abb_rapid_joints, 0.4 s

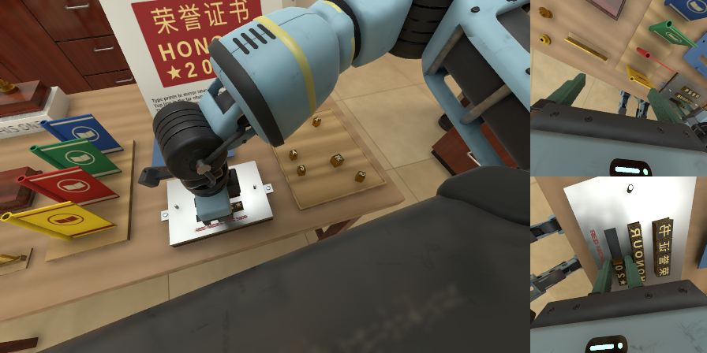R joints 137 11 -110 114 -83 69 13, 385 2 35, 1 0 -100, 100 -7 1, 23. L joints 152 65 -98 109 -71 105 -123, 450 350 233, 0 0 -100, 20 -98 0, 110. Torso joints 341. Base. Head -20 58. Camera 200 -24 427, 49 -18 -85, -35 -94 0
T_ROB_R: MoveAbsJ [136.5,10.9,-109.5,113.6,-82.9,69.3,13.2], vmax, fine, tool0;
T_ROB_R: g_MoveTo 23.3;
T_ROB_L: MoveAbsJ [151.9,64.7,-97.5,108.8,-71.3,104.7,-122.8], vmax, fine, tool0;
T_ROB_L: g_MoveTo 110.0;
Set_torso [340.9];
Set_base [0.0,0.0,0.0];
Set_head [-20.3,58.2];

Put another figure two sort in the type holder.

T_ROB_R: MoveAbsJ [138.0,12.2,-107.9,114.1,-80.9,70.8,12.6], vmax, fine, tool0;
Set_head [-20.2,58.1];
